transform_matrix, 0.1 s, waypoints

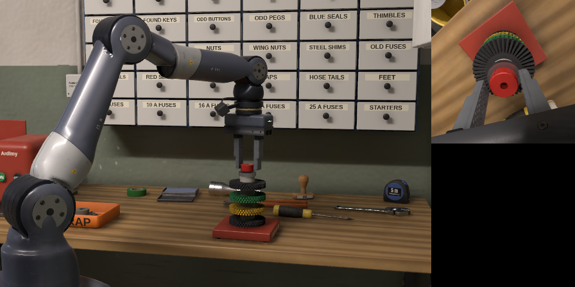R 517 -240 172, 0 0 -100, 14 99 0, 40. Camera -777 -781 406, 89 43 -13, 44 -90 0
matrix: -0.990 0.140 -0.004 0.517 0.140 0.990 0.000 -0.240 0.004 -0.001 -1.000 0.172; gripper: 0.040

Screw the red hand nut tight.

matrix: -0.876 -0.483 -0.003 0.517 -0.483 0.876 0.003 -0.240 0.001 0.004 -1.000 0.172
